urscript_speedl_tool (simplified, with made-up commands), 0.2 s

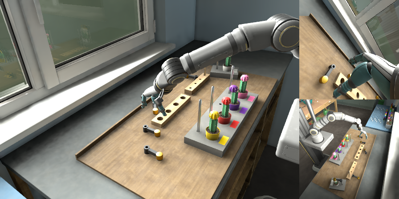R -9 492 748, 11 99 12, -75 0 66, 81, tips 13 -10 103, 20 88 105, 5 89 106. Base. Camera 615, -3 52 86, 100 5 0

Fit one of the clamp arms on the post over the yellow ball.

speedl(in_tool([0.035, 0.023, 0.124, -0.06, -0.12, -0.28]), a=5)
rq_move(0)
set_thumb([0.000, 0.000, 0.000])
set_index([0.000, 0.000, 0.000])
set_middle([0.000, 0.000, 0.000])
set_base([0.000, 0.000, 0.00])
